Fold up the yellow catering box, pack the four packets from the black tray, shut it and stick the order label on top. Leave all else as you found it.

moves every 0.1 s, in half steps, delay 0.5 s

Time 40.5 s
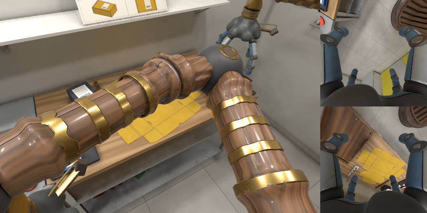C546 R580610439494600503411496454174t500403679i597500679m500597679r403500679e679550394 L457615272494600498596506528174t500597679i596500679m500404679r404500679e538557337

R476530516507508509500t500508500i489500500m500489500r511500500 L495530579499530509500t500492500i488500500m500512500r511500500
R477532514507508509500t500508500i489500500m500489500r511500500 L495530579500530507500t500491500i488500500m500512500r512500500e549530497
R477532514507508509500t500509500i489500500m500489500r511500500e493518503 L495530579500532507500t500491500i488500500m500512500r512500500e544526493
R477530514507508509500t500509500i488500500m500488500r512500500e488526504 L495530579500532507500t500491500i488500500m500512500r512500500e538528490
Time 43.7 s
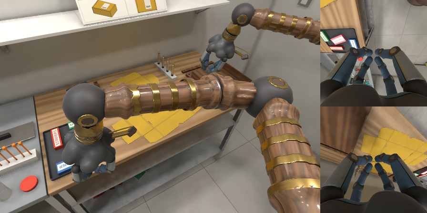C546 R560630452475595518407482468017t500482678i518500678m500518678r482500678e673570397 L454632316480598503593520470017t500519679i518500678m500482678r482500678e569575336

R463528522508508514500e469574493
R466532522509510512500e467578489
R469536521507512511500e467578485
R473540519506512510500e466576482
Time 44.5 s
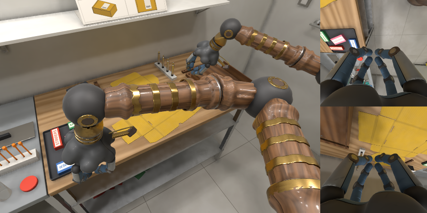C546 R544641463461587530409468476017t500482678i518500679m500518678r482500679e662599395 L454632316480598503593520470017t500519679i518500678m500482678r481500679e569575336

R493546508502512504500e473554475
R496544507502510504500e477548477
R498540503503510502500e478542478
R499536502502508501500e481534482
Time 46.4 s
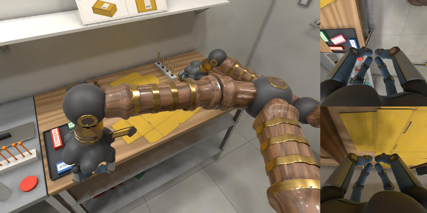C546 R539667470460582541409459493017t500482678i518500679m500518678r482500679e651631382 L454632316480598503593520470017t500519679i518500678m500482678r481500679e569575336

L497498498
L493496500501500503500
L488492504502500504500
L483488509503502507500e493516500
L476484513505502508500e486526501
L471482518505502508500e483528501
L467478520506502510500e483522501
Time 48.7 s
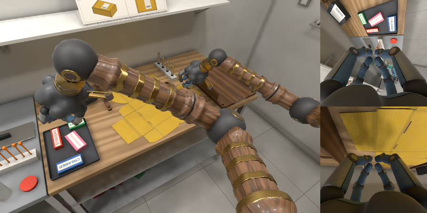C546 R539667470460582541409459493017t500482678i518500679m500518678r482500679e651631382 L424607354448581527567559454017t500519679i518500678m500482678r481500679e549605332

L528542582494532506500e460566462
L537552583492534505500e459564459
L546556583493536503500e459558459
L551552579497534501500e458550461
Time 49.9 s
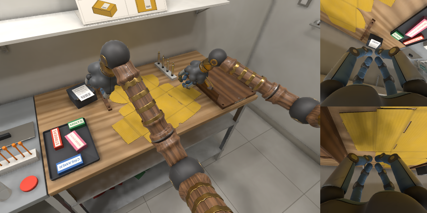C546 R539667470460582541409459493017t500482678i518500679m500518678r482500679e651631382 L446624408463578550518559421017t500519679i518500678m500482678r481500679e524637313

L540500538502516501500e455490489
L533504531502514501500e455490489
L525508524500514500500e453488488
L518512517497512501500e453484488
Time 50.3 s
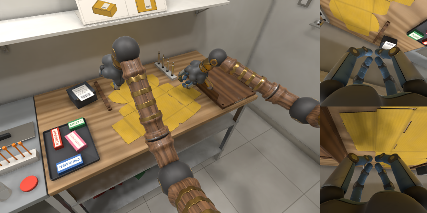C546 R539667470460582541409459493017t500482678i518500679m500518678r482500679e651631382 L457623421470576558505562422017t500519679i518500678m500482678r481500679e516638310

L510516511496510502500e453482488
L504518505493508503500e453482486
L499524502493506503500e454482487
L495530497492504502500e457482486
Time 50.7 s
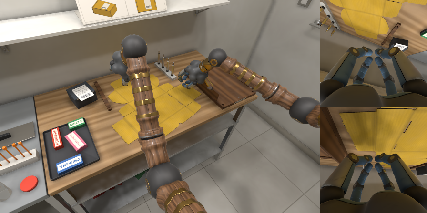C546 R539667470460582541409459493017t500482678i518500679m500518678r482500679e651631382 L464625428474576560497561421017t500519679i518500678m500482678r481500679e506636307

L491534492492504502500e457482486
L487536487490504501500e458482484
L484540484490502501500e463484485
L482542483490500501500e465484484
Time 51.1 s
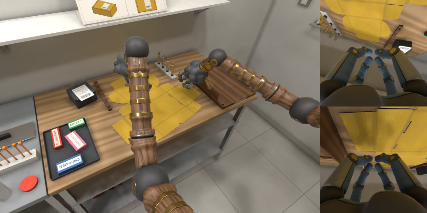C546 R539667470460582541409459493017t500482678i518500679m500518678r482500679e651631382 L465631430475578557492557418017t500519679i518500678m500482678r481500679e497633304

L480544479490500501500e467486485
L479544476487500502500e470486484
L478546475488498500500e472486488
L478544475490498501500e475486487
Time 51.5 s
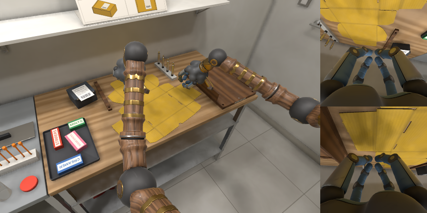C546 R539667470460582541409459493017t500482678i518500679m500518678r482500679e651631382 L462641427474582550489549414017t500519679i518500678m500482678r481500679e488631299

L479540473491498499500e478488487
L479536473491498499500e478488489
L479536473491498499500e482490491
L480534474491498499500e485490491
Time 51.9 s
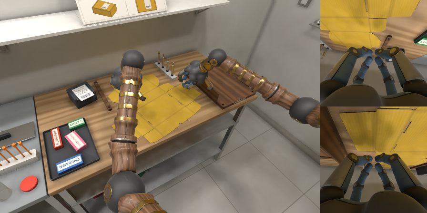C546 R539667470460582541409459493017t500482678i518500679m500518678r482500679e651631382 L457652423472586543490542410017t500519679i518500678m500482678r481500679e481629295

L481528477493498500500e485488494
L485524479493498500500e491492495
L486520480e492494498
L491516483496498500500e494494499
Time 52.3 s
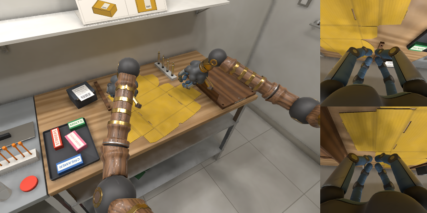C546 R539667470460582541409459493017t500482678i518500679m500518678r482500679e651631382 L453660418472588537491536407017t500519679i518500678m500482678r481500679e476627291

L494512487e496492502
L493506491e498494503
L497502493
L500500496
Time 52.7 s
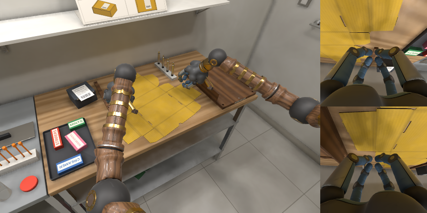C546 R539667470460582541409459493017t500482678i518500679m500518678r482500679e651631382 L449666413471590532492532405017t500519679i518500678m500482678r481500679e473626288

hold
hold
hold
hold
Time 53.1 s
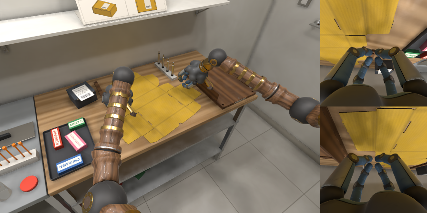C546 R539667470460582541409459493017t500482678i518500679m500518678r482500679e651631382 L448668412471590531493530405017t500519679i518500678m500482678r481500679e472626287

hold
L503498499
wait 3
R479512532 L497510498498500499500
R457526565 L493524500
R452532572500502500500 L492532502
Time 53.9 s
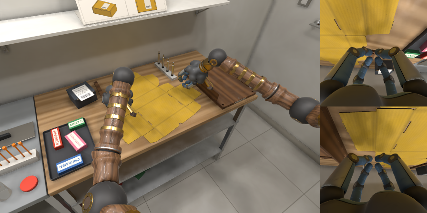C546 R539667470460582541409459493017t500482678i518500679m500518678r482500679e651631382 L448668412471590531493530405017t500519679i518500678m500482678r481500679e472626287

R460530562 L495532501
R472526544 L498528499
R484526527 L499528497
R493530512 L500530496
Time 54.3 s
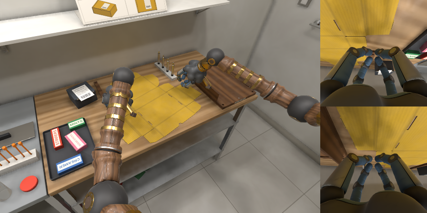C546 R534670477460582541409459493017t500482678i518500679m500518679r482500679e644627384 L448670412471591530493530405017t500519679i518500678m500482678r481500679e473626288

R499532502 L501532498
R501528498 L503528499
R505522496 L504520498
R510510487t500499501 L509510489
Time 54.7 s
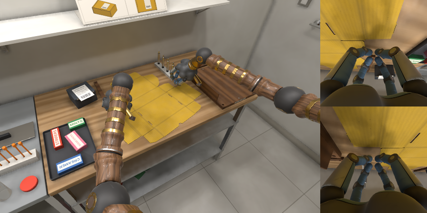C546 R527677488460582541409459494017t500482678i518500679m500518679r482500679e630620386 L446678413471591530493529405017t500519679i518500678m500482678r481500679e474629288

R519508476t500497502e521512501 L517510480t500503502
R527508463498502499500i502499501e535522496 L520508470i502501501e496516479
R533506450495504497500t500494503 L523506462500502500500t500507503i504502502
R535506434494506494500t500493504i504498502 L521504454498506499500t500508504i504502503
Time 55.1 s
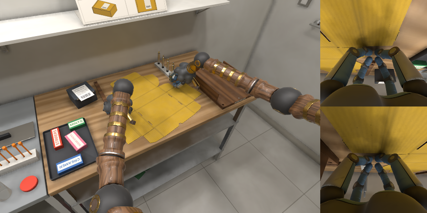C546 R527683489460582542409459493015t500484677i517501678m500518679r482500679e629622384 L447683412471591530493530405014t500516677i517499678m500482678r481500679e476631287

R535506426492508493500t500492504 L516506449498510499500t500509504i505502503
R537506422491510492500t500491504i505498502 L516506446498510499500t500509505i505503503
R537508422491508492500t500491504i505498502 L517506447498510499500t500509504
R535508426490508494500t500491504i505498502e530530481 L515506451498508499500t500510505i506503503
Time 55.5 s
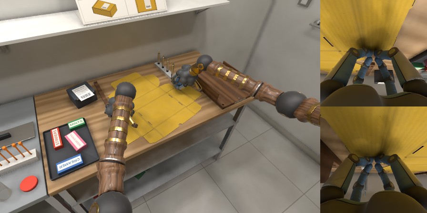C546 R532683482462582542409460495013t500486677i516501677m500518679r482500679e637627383 L450684407471590531492530405012t500514676i516499677m500482678r481500679e475635282

R533510429490508494500t500491504i504498502e527526481 L516508454498508499500t500510504
R533510429491508495500t500490505i505498503e524526479 L516508454498508499500t500510505i506503502
R533510429491508495500 L516508454498508499500t500511505
R533510429491508492500t500489505 L516508454497508498500
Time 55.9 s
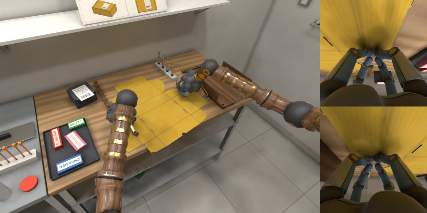C546 R540683467468586541407464503015t500484677i518500678m500518679r482500679e647636378 L454683397473590533485530406014t500516677i517499678m500482678r481500679e474642271

R531512432491508492500 L517510456497508498500t500511505i505503502e501516468
R519512456 L510510471e498508480
Rt500489505
Lt500512505
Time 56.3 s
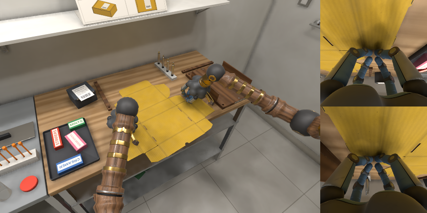C546 R548683450473588538406467511016t500483678i518500679m500518679r482500679e654643373 L458683387475590535479531407016t500517678i519500679m500482678r481500679e474647262

R500512496t500488505 Li505503503
R499508495t500485505i509498502m500503500r497500500 L501506498t500515505i508503502m500497500r497500500
R486484492t500478504i516498502m500509500r491500500 L499484502t500522505i515503502m500491500r491500500
R474462489t500472503i523499501m500514500r486500500 L496460502500500500500t500528504i522502502m500486501r486500501
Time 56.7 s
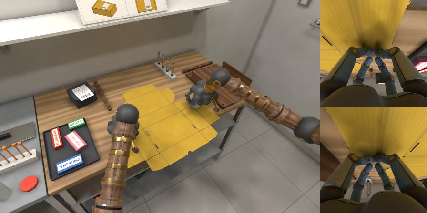C546 R551683443476590537406469514016t500483678i518500679m500518679r482500679e657646370 L459683382476590536476530408016t500517678i519500679m500482678r481500679e474649257

R468462490t500470501i521500500m500517501r483500501 L498456499502504501500t500525501i515499500m500487501r487500501
R469474489t500487498i515501499m500519501r481500501 L502462489503508502500t500502497i504497498r492500500
R471484490500498500500t500494497i512501499m500519500r481500500 L508472479508514502500t500491497i497497499m500496500
R468488490499494502500t500496498i513501499m500519500r481500500 L512478472511522504500t500487498
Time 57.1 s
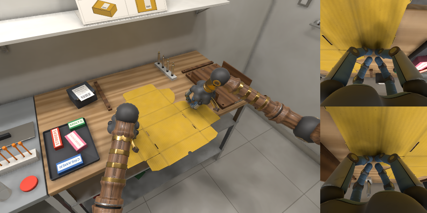C546 R549681443477590536406470515035t500468681i527498680m500523678r477500678e656645371 L459681383477591535477529407035t500532682i528503680m500477678r477500678e473648258

R470490491499494502500t500491499i515501500m500518500r482500500e480482514 L514482464515528507500t500493499
R472492492500494500500 L516484461517530506500t500497499
R474492494502492501500 L516488458517532506500e512528426
R475492492502490501500 L517492456516534505500
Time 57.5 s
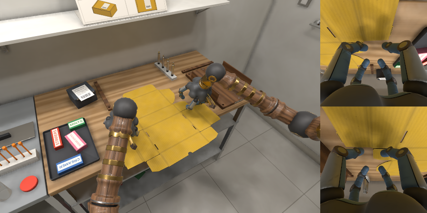C546 R543676441477591535406470514073t500449680i545499679m500542679r458500679e650642374 L459674381478589539470532410055t500541680i536500679m500467679r467500679e472648256

R475494492500488500500 L518492455517534503500
R474494494499488502500 L519494456517534503500
R474494494501486503500 L521496457517534503500
R474494494501484503500 L522498455516532500500
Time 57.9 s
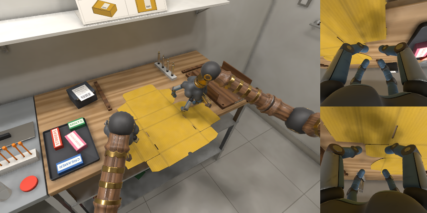C546 R536674440474590534405470508099t500441679i559500679m500559679r441500679e647639376 L463670373485582555447541426048t500534679i534500679m500466679r467500679e474654240

R474494494501482503500 L523500453515532498500
R474494494502480501500 L523502453514532497500
R472494492500476500500 L524502452515530495500
R469494493501474503500 L525504450516530493500e524508452
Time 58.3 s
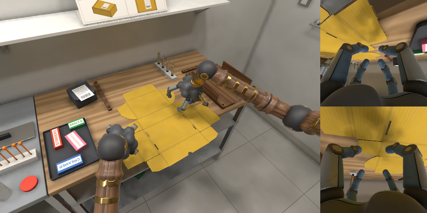C546 R529673438470590531405469499100t500440679i559500679m500560679r440500679e644637377 L468669364499574568429547447048t500534679i534500679m500466679r467500679e481661224

R473494495501474503500 L526506448516532493500
R474496494501472503500 L528506449516532493500
R474496494501470503500 L528508449519530492500
R471496494500468504500 L528510449518530490500
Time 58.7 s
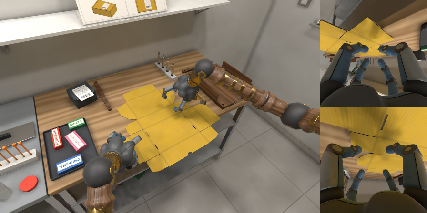C546 R523672437466590527406469485100t500440679i560500679m500560679r440500679e641634379 L473669355515566574422553468048t500534679i534500679m500466679r467500679e489665212

R473496495500466504500 L528512454519528488500
R473496495501464503500 L525514459519528488500
R474498494501464503500e476472513 L525518462518526485500
R474496494501462503500 L525528466519522484500
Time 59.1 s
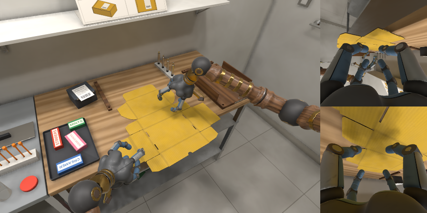C546 R517672436460589519412468465100t500440679i560500679m500560679r440500679e638632381 L479669344534554577420559494048t500534679i534500679m500466679r467500679e497668202

R477496496501464503500 L529548475520522482500
R476496497501464503500 L534562483521520480500e527516521
R478498498501464503500 L535560493516516484500e513508513
R477498496501462503500 L536546503511510490500e500502507
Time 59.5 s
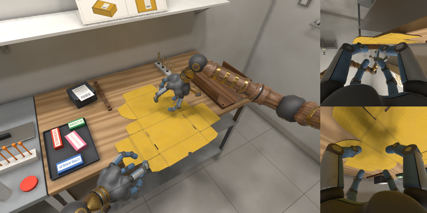C546 R510671434454589508425466443100t500440679i560500679m500560679r440500679e634627383 L485672335553539576426565518048t500534679i534500679m500466679r467500679e504671198

R477496496501462503500 L540528515503506495500e496500507
R477498496501462503500 L545516527e495500509
R479498497501464503500 L550508541e479494504
R480498495501466503500 L549504546e463486499
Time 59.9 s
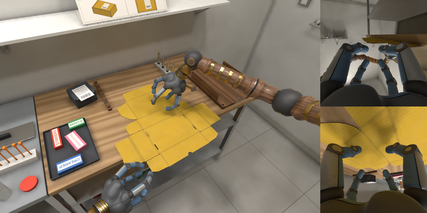C546 R504671433453588495445465424100t500440679i560500679m500560679r440500679e627621384 L492682332566519572439569538048t500534679i534500679m500466679r467500679e512674201

R488496497501478503500 L534500529e471490501
R497496498 Le489496503
L503498499
hold
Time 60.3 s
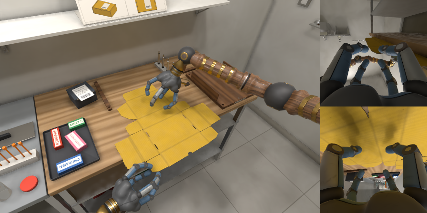C546 R498671432455587479472464411100t500440679i560500679m500560679r440500679e616614385 L502687339569516571442570541048t500534679i534500679m500466679r467500679e510674201

hold
hold
R504500500
R506502501 L504500500
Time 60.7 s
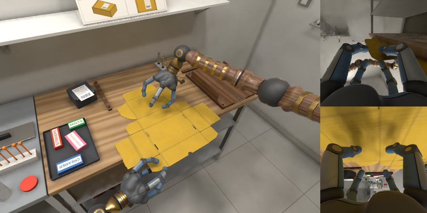C546 R496671432456586477479464409100t500440679i560500679m500560679r440500679e611610384 L505687342569516571442570541048t500534679i534500679m500466679r467500679e507672200

hold
L503498499
hold
hold
R495508492 L521498515t500496500i494500500m500505500r504500500e484494504
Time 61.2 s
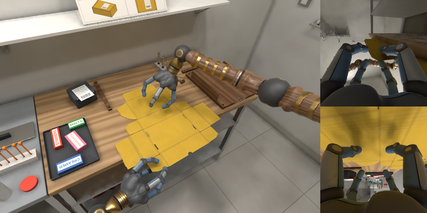C546 R497671432456586477478464409100t500440679i560500679m500560679r440500679e611610384 L505687342569516571442570541048t500534679i534500679m500466679r467500679e507673201

R487520490 L538498530r505500500e471490506
R489524491 L543500533t500495500i494500499m500505500e465488507
R496520495 L540500531t500495500i493500499m500506500r505500500e467488508
R502516497 L538498530t500495500i494500500m500505500r505500500e482494515
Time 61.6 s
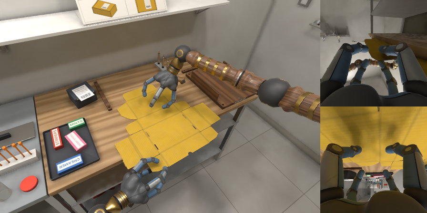C546 R497672432455586477478464409100t500440679i560500679m500560679r440500679e611611384 L505687342569516571442570541048t500534679i534500679m500466679r467500679e507673201

R504512498 L531496526t500495500i495500500m500506500r505500500e498502520
R503510499 L520498514t500495500i495500500m500506500r505500500e502504515
R503508499 Lt500495500i494500500m500506500r505500500
R502510497 Lt500495500m500506500r505500500
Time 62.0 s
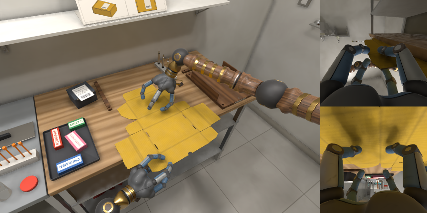C546 R494676431456586477478464409100t500440679i560500679m500560679r440500679e608612382 L513688349569516570442570541037t500528679i527500679m500472679r472500679e501670201

R502512497t500497501 Lt500495500i494500500m500506500r505500500
R502514497i501498500 L502500501t500495500i493500499m500506499r505500500
R503516495t500496501 Lt500495500i499500499m500507499r506500500
R503516495t500495501i501497500 Lt500495500m500506499r506500499
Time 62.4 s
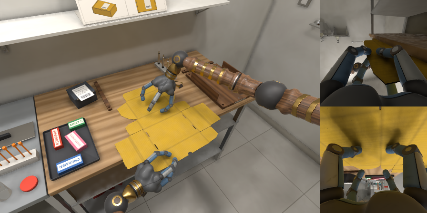C546 R494678431455587477478465409098t500442678i559501679m500560679r440500679e607612382 L517687353569516571442570541024t500522679i521500679m500479679r477500679e501670203

Ri501496501 Lt500495500m500503500r506500500
R503516495t500494502 Lt500500499m500500499r506500500
Rt500493502i502495501 Lt500496498i495500498m500506497r505500498
Ri502494501 Lt500488493i484500492m500518490r515500490
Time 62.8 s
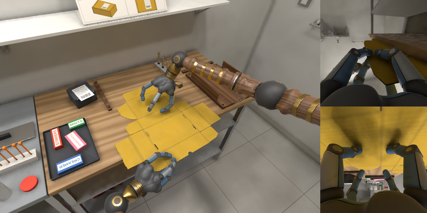C546 R494679431456587478478466409097t500443678i559502678m500560679r440500679e607612382 L517687353569516571442570541011t500516679i515500679m500485679r483500679e501670203

Rt500492502 Lt500480488i475500484m500526483r524500482
L500494500498500499500t500479486i475499483m501528480r527500479
Rt500491502i502493502 L500472500488500493500t500480487i478498485r527501481
L496448502479500485500r526501481
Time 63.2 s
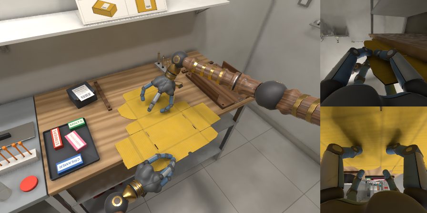C546 R494679431456587478478466408097t500443678i559502678m500560679r440500679e607612382 L517687353569516571442570541009t500515679i517500679m500487679r487500680e501670204

Rt500490502 L494438506474500482500m501527481
R502518497i503493501 L493436508471500483500i479497486e438468514
Rt500490501i503493501 L493436512471500483500e432464520
Ri504493501 L490438517474500482500e435462526
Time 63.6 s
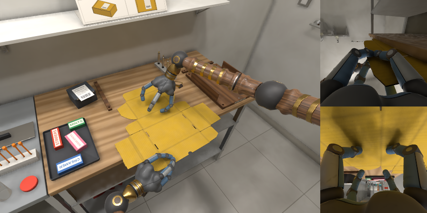C546 R494678431456587478478466409097t500443678i559502678m500560679r440500679e607612382 L517684353570517570445575537003t500512678i512502676m499489678r489500678e499670204

L488442521474500482500
Ri505493502 L486444524474500482500
Rt500491502i506494502 L484446527474500482500
Ri508495502 L482448531471498483500i479496486m500527481r526503481e438452545
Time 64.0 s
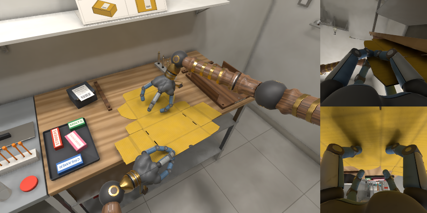C546 R494678431457587478478466409099t500441679i558501678m500560679r440500679e606611382 L516672355572522566455587521003t500512678i512502676m499489678r489500678e487663206

L479450534471498483500e441450548
Ri510496503 L477452538474498482500e448452553
Ri511497503 L475458541474500482500e454452557
L475460541474500482500e458452559
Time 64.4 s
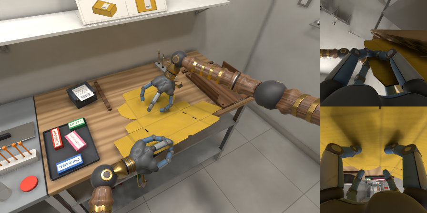C546 R494678431457587478478466409100t500440678i556498678m500560679r440500679e606611381 L513660359576524561468595503003t500512678i512502676m500489678r489499678e474655214

Ri512497502 L474462543474498482500i480495487e462452559
Rt500490502i513497502 L472464546474498482500
L471468548473500484500
Ri514498502 L471472548471500483500
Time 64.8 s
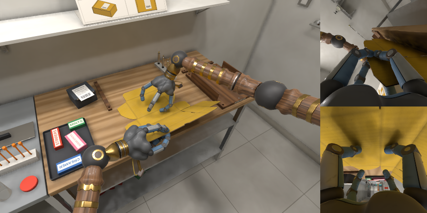C546 R494678431456587478478466409099t500441679i556498678m500560679r440500679e606611382 L508649366579526556481597482003t500512678i512501676m499489678r489500678e462644224

Rt500489502i515498502 L470478550471500483500e482454569
L470484550474500482500e487454569
Ri516498502 L470488550474500482500
Rt500488502 L469492551473498484500t499481488m500528480r526504481
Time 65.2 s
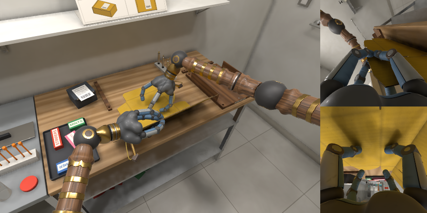C546 R494678431456587478477466409099t500441679i556499679m500560679r440500679e607612382 L501640376583525550496591459003t500512678i512501676m499489678r489500678e455634237

Ri517498502 L468494553473498484500
L466496552473500484500
Ri517499502 L466498552473500484500t499481488i481494488e515458588
Ri518499502 L467500550474500485500e524464589
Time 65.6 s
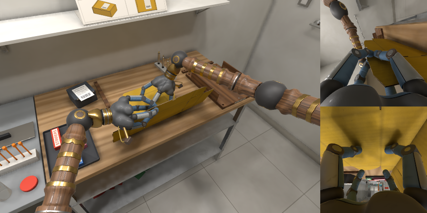C546 R494678431456587479477466409098t500442679i557499679m500560679r440500679e607612382 L494637387587523544509580441003t500512678i512501676m499489678r489500678e452624251

L482500531485500491500
hold
Ri518498502 L501500498
Rt500488501i519498501 L501500498500500500500t499481488r526505481
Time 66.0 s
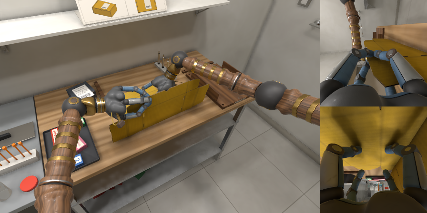C546 R494678431456587479477466409098t500442679i558499679m500560679r440500679e607612382 L488635397589520540518566427003t500512678i512501676m499489678r489500678e454616268

Rt500488501 Lt499481487
L503500495502500501500t499481487i481493488
Ri519499502 L516502477513500510500t499481487
L529502455523500516500t499481488
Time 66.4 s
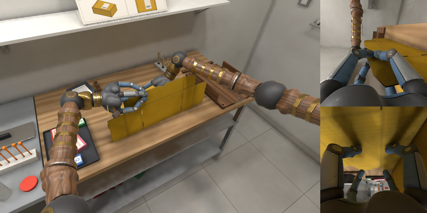C546 R494678431456587478478466409099t500441679i558500679m500560679r440500679e607612382 L485635401590519539521560423003t500512678i512501676m499489678r489500678e456614274

L537504445528500519500t499481488
Rt500489502i519499502 L537508445528502519500t498481488r526506481e493536430
L535510449528502519500t498481487i482493488e496532437
Rt500490502 L534512451528502519500t498481487e504536439
